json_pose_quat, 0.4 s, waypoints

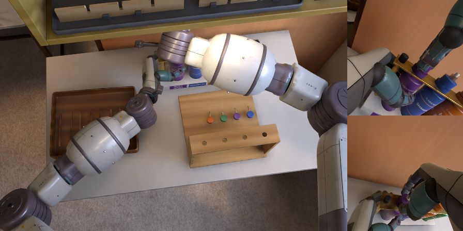R 837 0 225, 1 2 -100, 94 -35 0, 23, tips 21 36 152, 30 79 154, 5 79 154. L 839 1 133, 43 -81 -41, -88 -47 0, 46, tips 22 -22 153, 30 -87 154, 6 -89 154. Base. Camera 263 77 1195, 33 -4 -94, -13 -99 0
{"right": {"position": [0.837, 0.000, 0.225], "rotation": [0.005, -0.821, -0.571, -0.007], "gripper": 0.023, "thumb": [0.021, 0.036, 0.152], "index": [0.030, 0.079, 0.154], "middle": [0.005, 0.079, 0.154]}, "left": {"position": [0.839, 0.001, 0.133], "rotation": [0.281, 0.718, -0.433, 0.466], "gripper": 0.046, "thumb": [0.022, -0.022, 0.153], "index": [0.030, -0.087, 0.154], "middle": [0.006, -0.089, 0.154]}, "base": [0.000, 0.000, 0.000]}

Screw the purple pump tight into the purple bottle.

{"right": {"position": [0.837, 0.001, 0.224], "rotation": [0.000, -0.878, -0.478, -0.001], "gripper": 0.008, "thumb": [0.025, 0.069, 0.140], "index": [0.029, 0.057, 0.146], "middle": [0.006, 0.065, 0.149]}, "left": {"position": [0.840, 0.001, 0.133], "rotation": [0.283, 0.719, -0.432, 0.466], "gripper": 0.031, "thumb": [0.027, -0.061, 0.143], "index": [0.029, -0.064, 0.148], "middle": [0.006, -0.076, 0.150]}, "base": [0.000, 0.001, 0.000]}
